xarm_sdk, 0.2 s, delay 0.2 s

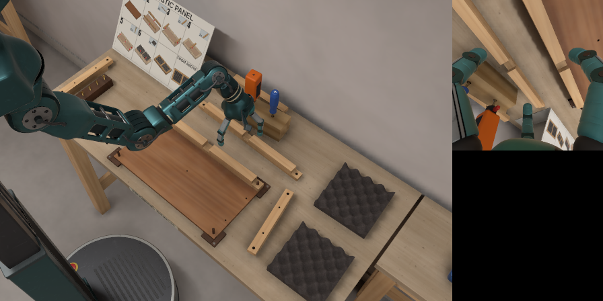R 590 -59 141, 0 0 -100, -66 76 0, 128, tips 0 -72 153, 63 36 152, -63 36 153. Base. Camera 46 -744 1351, 32 44 -84, 81 -59 0
arm.set_servo_cartesian([589.7, -59.3, 141.1, 179.9, -0.2, -139.0])
arm.set_gripper_position(736)
arm.move_thumb(0.0, -72.1, 152.7)
arm.move_index(62.7, 36.2, 152.5)
arm.move_middle(-62.6, 36.1, 152.9)
base.move(0.0, 0.0, 0.0)

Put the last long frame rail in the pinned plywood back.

arm.set_servo_cartesian([589.9, -59.3, 117.4, 179.9, -0.2, -139.1])
arm.set_gripper_position(737)
arm.move_thumb(0.0, -71.7, 152.6)
arm.move_index(62.4, 35.7, 152.4)
arm.move_middle(-62.2, 35.6, 152.6)
